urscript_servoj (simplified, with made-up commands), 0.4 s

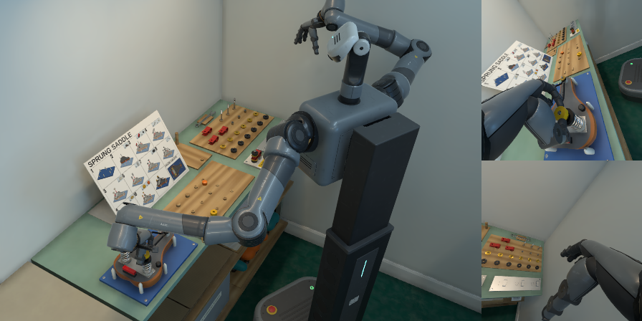R joints 61 87 -32 123 80 -85 53, 550 -253 501, 0 0 -100, 100 0 0, 96, tips 17 -13 122, 29 106 123, 6 107 125, -18 107 121. L joints -42 50 48 84 100 -85 -84, 172 661 133, -1 0 -100, -80 60 0, 10, tips 17 -28 107, 26 -65 108, 6 -45 64, -13 -41 57. Torso joints 758. Base. Camera -788 953 1287, 65 -44 -62, -54 -84 3
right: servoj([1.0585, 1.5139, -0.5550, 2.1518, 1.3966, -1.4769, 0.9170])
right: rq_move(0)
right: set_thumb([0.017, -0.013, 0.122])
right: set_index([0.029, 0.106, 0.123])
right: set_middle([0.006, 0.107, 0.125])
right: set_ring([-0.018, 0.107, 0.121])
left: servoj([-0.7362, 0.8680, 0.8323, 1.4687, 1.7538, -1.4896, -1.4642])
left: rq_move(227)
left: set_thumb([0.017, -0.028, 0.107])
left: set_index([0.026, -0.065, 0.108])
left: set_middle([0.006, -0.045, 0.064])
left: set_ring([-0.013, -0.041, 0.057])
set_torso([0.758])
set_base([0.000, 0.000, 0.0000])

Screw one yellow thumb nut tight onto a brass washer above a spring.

right: servoj([1.0603, 1.5109, -0.5572, 2.1504, 1.3948, -1.4790, 0.9170])
left: servoj([-0.6927, 0.9217, 0.7977, 1.4008, 1.7680, -1.5838, -1.6061])
left: rq_move(222)
left: set_thumb([0.017, -0.027, 0.107])
left: set_index([0.026, -0.067, 0.108])
left: set_middle([0.006, -0.044, 0.066])
left: set_ring([-0.013, -0.041, 0.058])
set_base([0.000, 0.000, -0.0006])
